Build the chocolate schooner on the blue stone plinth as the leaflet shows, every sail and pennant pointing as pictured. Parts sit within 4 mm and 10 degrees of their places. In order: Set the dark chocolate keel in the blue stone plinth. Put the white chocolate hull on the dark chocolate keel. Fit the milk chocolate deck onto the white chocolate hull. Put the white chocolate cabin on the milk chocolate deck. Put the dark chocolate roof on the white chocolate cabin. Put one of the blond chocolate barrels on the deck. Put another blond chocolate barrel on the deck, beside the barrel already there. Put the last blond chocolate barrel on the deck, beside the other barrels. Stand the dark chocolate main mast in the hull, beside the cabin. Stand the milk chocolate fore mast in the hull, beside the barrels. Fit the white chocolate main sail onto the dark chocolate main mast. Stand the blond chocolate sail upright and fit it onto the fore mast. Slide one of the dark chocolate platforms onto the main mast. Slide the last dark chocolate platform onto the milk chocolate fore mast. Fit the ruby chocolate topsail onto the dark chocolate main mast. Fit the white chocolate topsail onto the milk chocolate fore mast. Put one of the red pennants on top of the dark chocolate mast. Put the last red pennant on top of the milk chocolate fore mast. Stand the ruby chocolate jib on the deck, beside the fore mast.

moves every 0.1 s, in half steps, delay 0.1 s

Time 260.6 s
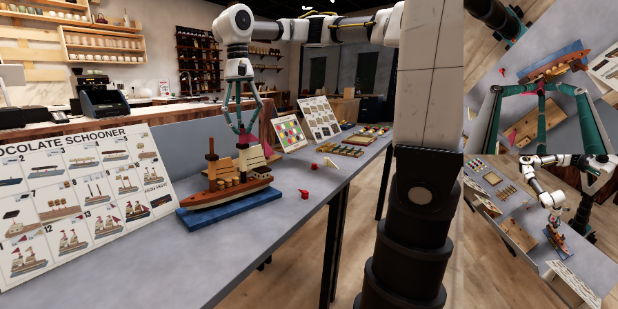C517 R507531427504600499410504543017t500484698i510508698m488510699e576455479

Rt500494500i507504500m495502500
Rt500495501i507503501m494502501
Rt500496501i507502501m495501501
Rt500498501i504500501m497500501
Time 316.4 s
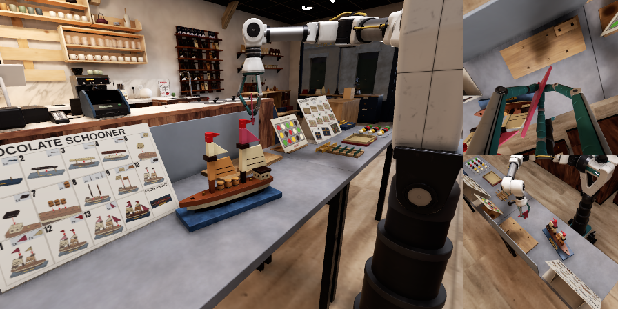C517 R519521485499600501600501496002t500490700i505504699m495504699e607451487

R444402408500438500500
R441408402500434500500
R439418398500432500500
R434430390500434500500m507490496
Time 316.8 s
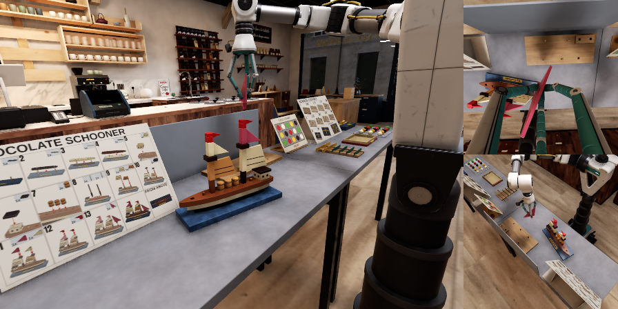C517 R509504469499600501594500533002t500490700i505503699m495504699e594443483

R432440386500438500500
R428456381500438500500
R427468379500438500500
R426486378500436500500
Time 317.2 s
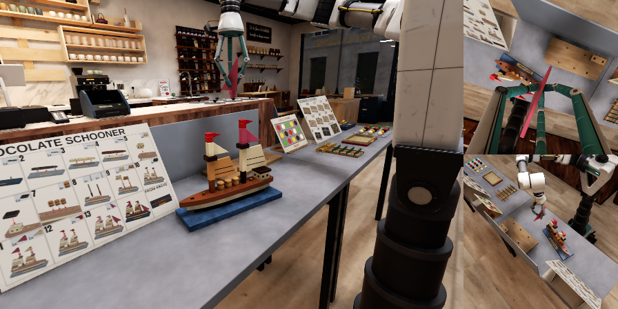C517 R497495450500600501575500566002t500490700i505503699m495504699e578438476

R426500378500434500500e408494444
R427520379500432500500i493488495m506489496
R428536381500430500500
R434556390500430500500
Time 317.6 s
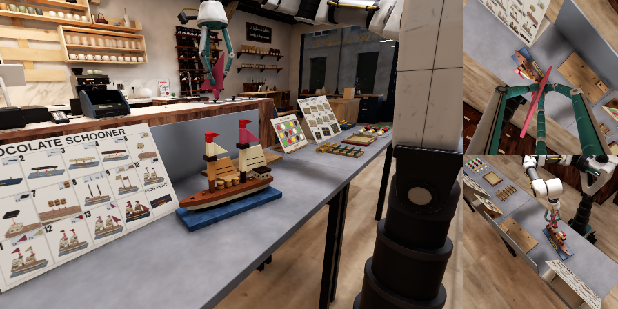C517 R485496430500600501544500590002t500490700i505503699m495503699e562438465

R440570403500432500500
R450582419501434503500
R458592431501434503500
R465606443501434503500
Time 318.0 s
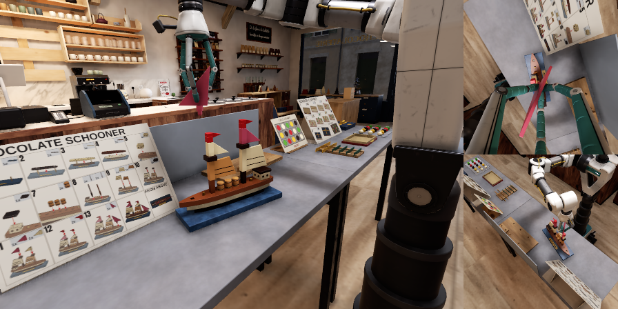C517 R474508414500600501505499600002t500490700i505503699m495503699e550446457

R472618451500436500500
R478630460500440500500
R483634468500448500500
R489630476500456500500
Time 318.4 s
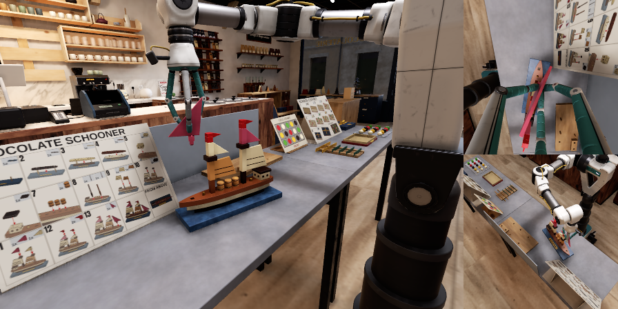C517 R469529406500600501468499595002t500490700i505503699m495503699e544458454

R492620483500464500500
R495598490499474502500
R497574493501484503500
R499548497501490503500
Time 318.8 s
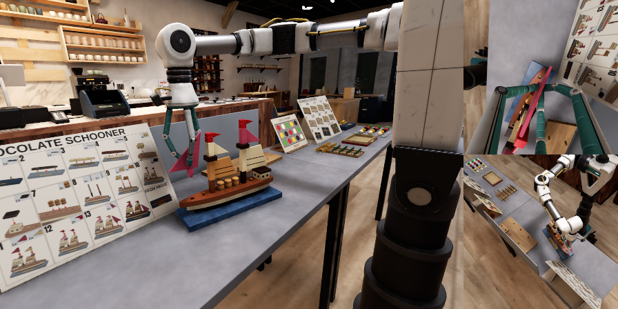C517 R468549403500600500449500586002t500490700i505503699m495503699e542468452

R501530498
R499518497
R501510498
hold
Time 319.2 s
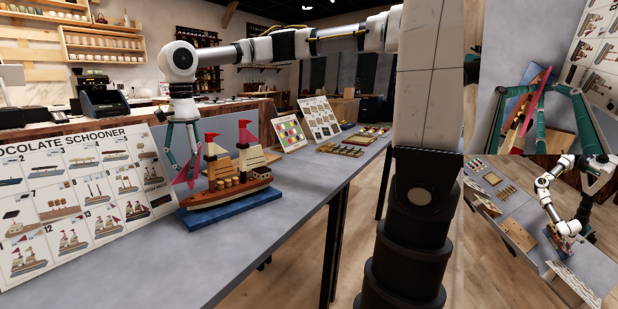C517 R468555404499600501447499585002t500490700i505503699m495503699e542470452

hold
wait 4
R499500497
hold
Rt500515495i493489496m505489497
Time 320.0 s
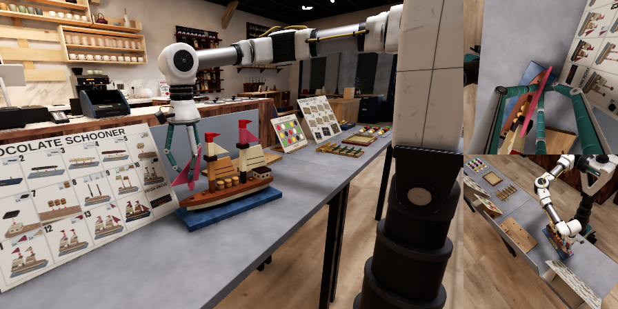C517 R468555404499600501447499585002t500490700i505503699m495503699e542471452

hold
hold
R501508498498500496500
R500520500496500495500
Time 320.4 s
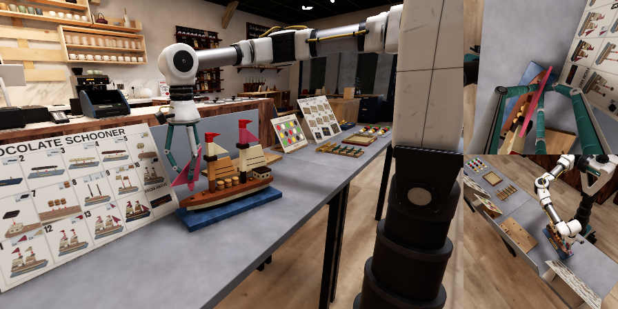C517 R468555404499600500447499585002t500490700i505503699m495503699e542471452

R500526500495500492500
R498526499494500494500
R498518499
R499512497
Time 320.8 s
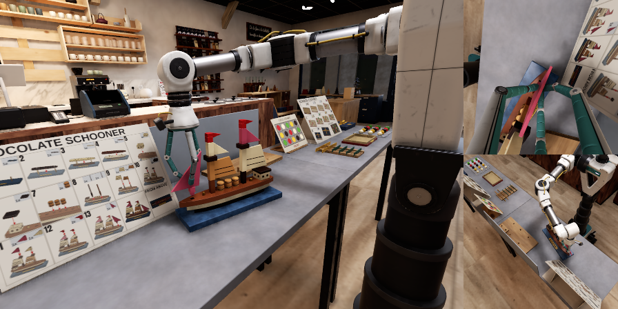C517 R468560404503600497447504585002t500490700i505503699m495503699e541475451

R499506497
R499502497501500498500
hold
hold
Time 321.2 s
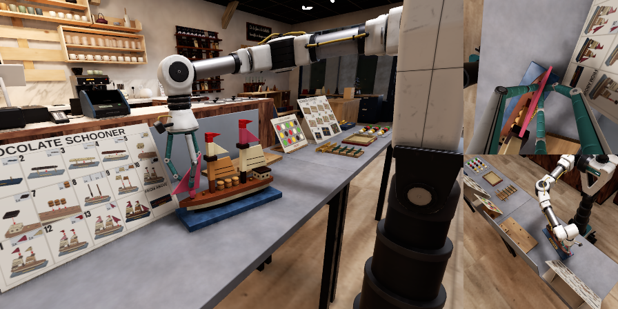C517 R468561404504600497447504585002t500490700i505503699m495503699e541475451

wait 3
R499498497
R499500497
R499502497
R499506497500498500500
R499506497
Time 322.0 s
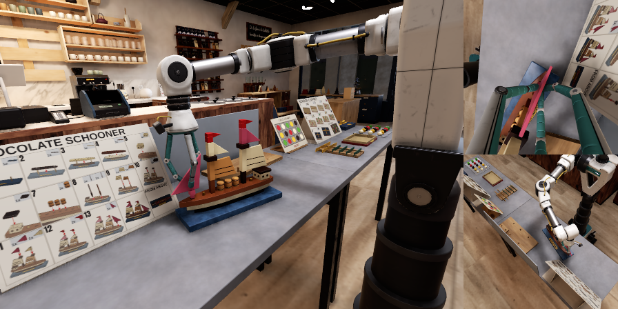C517 R468562404504600497447504585002t500490700i505503699m495503699e541476450

R499508497
R501510498
R501512498
R501512498
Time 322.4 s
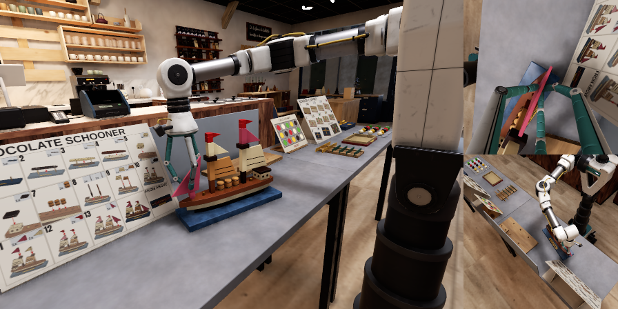C517 R468563404504600497446504584002t500490700i505503699m495503699e541477450

R499510497
R500508496
hold
hold
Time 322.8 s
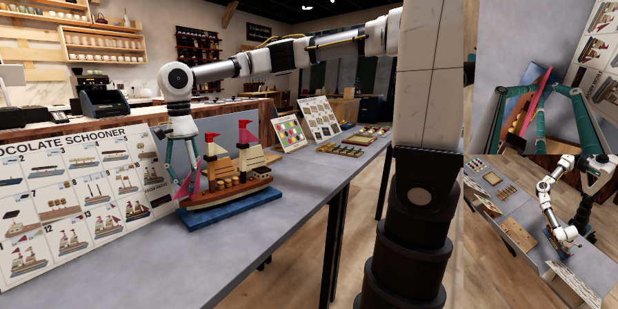C517 R468565404504600497446504584002t500490700i505503699m495503699e541477450

hold
R499498497
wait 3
Rt500509497i496494498m503494498
Rt500502500i499499500m501499500
Rt500499500i501500500m499500500
Rt500499500i501500500m498500500
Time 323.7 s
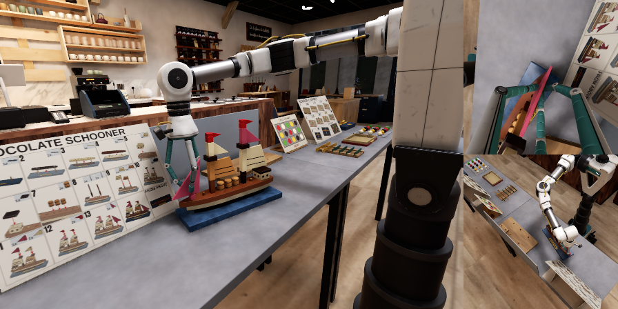C517 R467565404504600497446504584004t500489700i506504700m494504700e541477450

Rt500498500i502500500m498500500
Rt500498500i503501500m497501500
Rt500495499i508504500m493504500
Rt500496499i506503500m494503500
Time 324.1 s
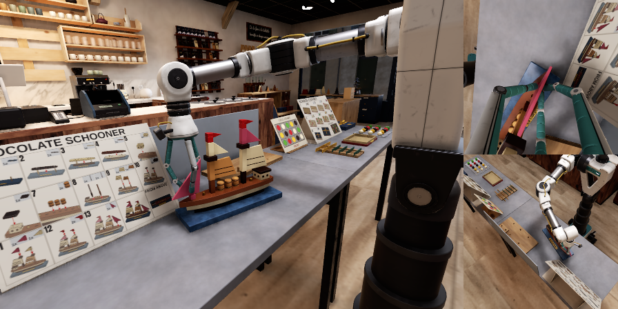C517 R467565404504600497446504584009t500486700i508505699m492505699e541477450

Rt500499499
hold
R501494498
R501482498t500501500
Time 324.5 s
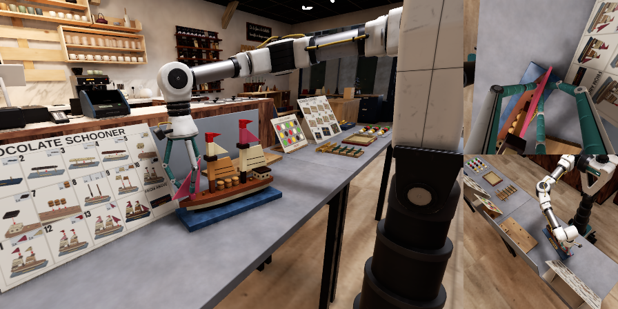C517 R468565404504600497446504584018t500484699i513508699m487508700e541477450

R501460498
R498430499
R496402500
R494382501
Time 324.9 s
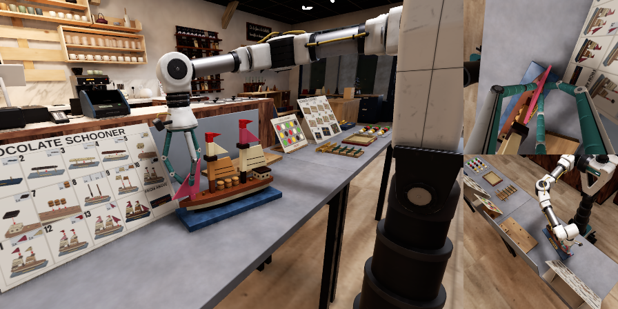C517 R467555404504600497446504584018t500484699i513508699m487508700e541472451

R496376500
R496378500
R497390498
R498412499
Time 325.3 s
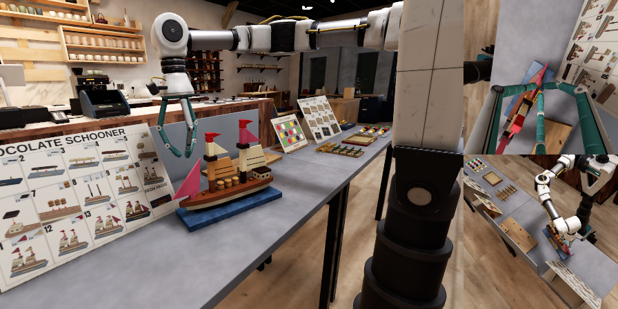C517 R466535405504600497446504584018t500484699i513508699m487508700e541461451

R499434497
R498456499
R498472499
R499486497
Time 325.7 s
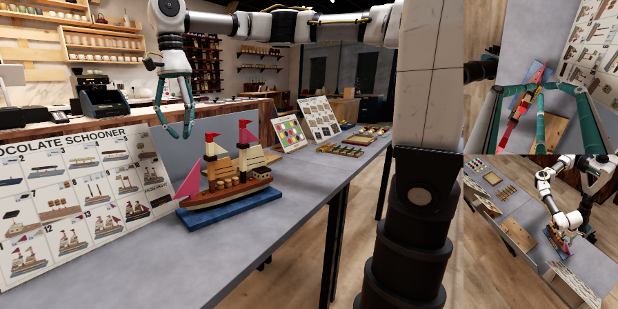C517 R466526405504600497446504584018t500484699i513508699m487508700e541457450

hold
hold
hold
hold
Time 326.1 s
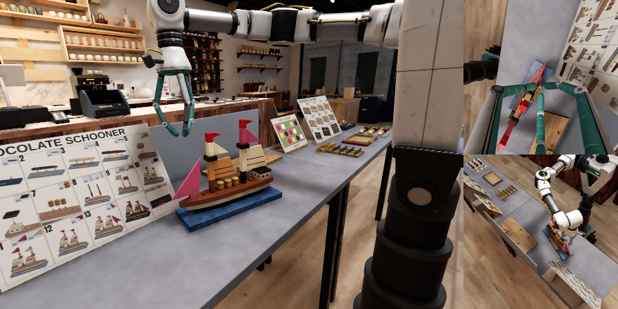C517 R466525405504600497446504584018t500484699i513508699m487508700e541457450

hold
hold
hold
hold
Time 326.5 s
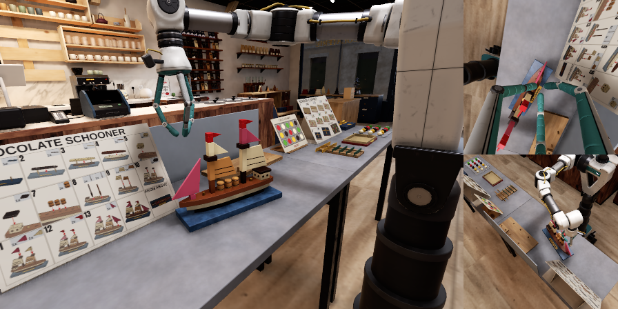C517 R466525405504600497446504584018t500484699i513508699m487508700e541457450

hold
hold
hold
hold
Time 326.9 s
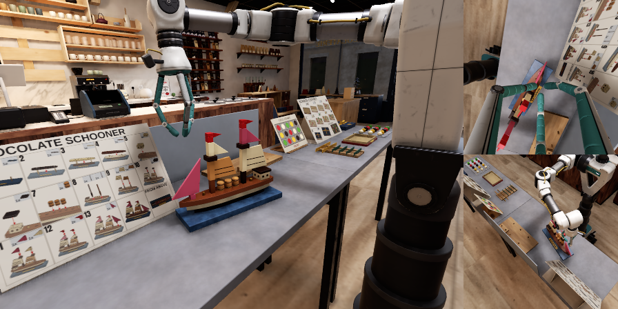C517 R466525405504600497446504584018t500484699i513508699m487508700e541457450

done
